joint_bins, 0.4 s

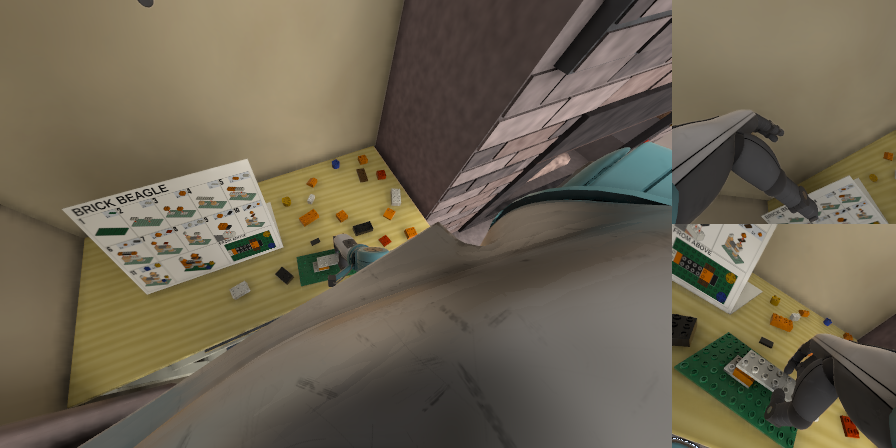R joints -6 35 -50 116 -20 -66 86, 288 -160 764, 2 18 -98, 95 -30 -4, 16, tips 17 25 107, 17 67 107, 6 45 62. L joints 107 -5 -56 63 50 -107 54, 542 -31 1323, 0 0 -100, -100 0 0, 96, tips 15 12 123, 21 -106 124, 4 -106 125. Torso joints 380. Base. Camera 100 -34 1417, 40 -25 -88, -53 -85 0

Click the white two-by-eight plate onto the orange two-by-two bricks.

129 127 128 123 128 132 129 2 128 128 128 128 128 128 128 128 128 128 128 128 128 128 128 128 255 128 128 128 128 128 128 128 128 128 128 128 128 128
